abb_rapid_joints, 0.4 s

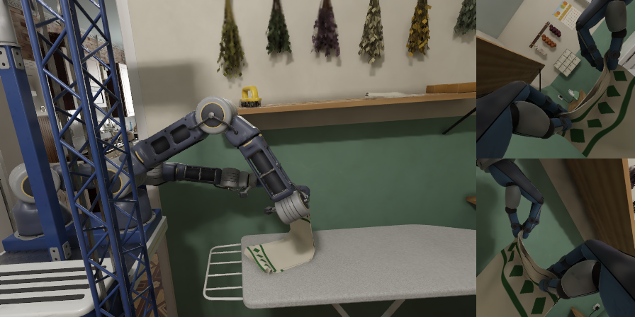R joints 99 57 -6 93 -85 -78 32, 273 -705 1090, 59 -25 -77, 71 -30 64, 0, tips 12 29 105, 16 41 105, 4 42 107, -10 38 103. L joints -45 98 87 56 20 -8 -114, 376 -666 1090, -5 -67 -74, 5 74 -67, 0, tips 13 -32 105, 17 -44 106, 3 -40 105, -10 -38 102. Torso joints 715. Camera -562 -507 1470, 97 1 -24, -1 -100 -7
T_ROB_R: MoveAbsJ [98.9,56.7,-6.3,92.9,-85.1,-78.3,31.6], vmax, fine, tool0;
T_ROB_R: g_MoveTo 0.0;
T_ROB_R: Set_thumb [12.1,29.4,105.3];
T_ROB_R: Set_index [15.9,41.4,105.2];
T_ROB_R: Set_middle [3.7,42.2,106.5];
T_ROB_R: Set_ring [-10.3,38.3,102.5];
T_ROB_L: MoveAbsJ [-44.9,98.1,86.7,55.6,20.2,-7.8,-114.0], vmax, fine, tool0;
T_ROB_L: g_MoveTo 0.0;
T_ROB_L: Set_thumb [13.1,-32.4,105.0];
T_ROB_L: Set_index [17.2,-44.1,106.0];
T_ROB_L: Set_middle [3.0,-40.2,105.0];
T_ROB_L: Set_ring [-10.4,-38.3,102.1];
Set_torso [715.0];

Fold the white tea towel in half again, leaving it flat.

T_ROB_R: MoveAbsJ [98.2,50.4,-7.2,94.1,-86.3,-78.2,36.8], vmax, fine, tool0;
T_ROB_R: Set_thumb [14.5,48.1,98.5];
T_ROB_R: Set_index [16.2,31.4,101.6];
T_ROB_R: Set_middle [3.8,35.9,102.8];
T_ROB_R: Set_ring [-10.3,38.2,102.5];
T_ROB_L: MoveAbsJ [-44.6,90.1,81.4,57.7,25.9,-9.1,-110.0], vmax, fine, tool0;
T_ROB_L: Set_thumb [13.8,-49.7,98.3];
T_ROB_L: Set_index [16.6,-32.4,101.6];
T_ROB_L: Set_middle [3.4,-36.4,103.0];
T_ROB_L: Set_ring [-10.4,-38.2,102.1];
